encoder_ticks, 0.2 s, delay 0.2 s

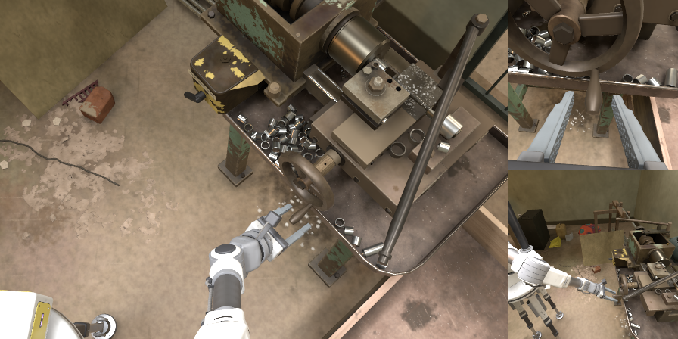R joints -4 81 37 99 -1 -39 132, 525 384 847, 56 56 -61, 71 -71 0, 50. Torso joints 426. Camera 438 98 1895, -1 36 -93, 100 6 1
2007,2973,2464,3173,2036,1608,3553,50,426

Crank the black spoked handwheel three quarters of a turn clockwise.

1991,2996,2464,3125,2037,1626,3550,50,426
